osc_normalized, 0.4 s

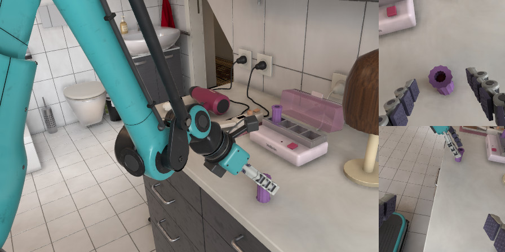R 522 -70 253, -3 78 -63, 100 0 -5, 116. L 565 333 65, 66 -2 -75, -3 -100 0, 70. Camera 147 -124 516, 43 78 -45, 85 -51 -8

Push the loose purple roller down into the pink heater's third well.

[-0.003, 0.000, 0.001, 0.000, 0.000, 0.000, -1.00, 0.047, 0.000, -0.062, 0.000, 0.000, 0.000, -0.21]
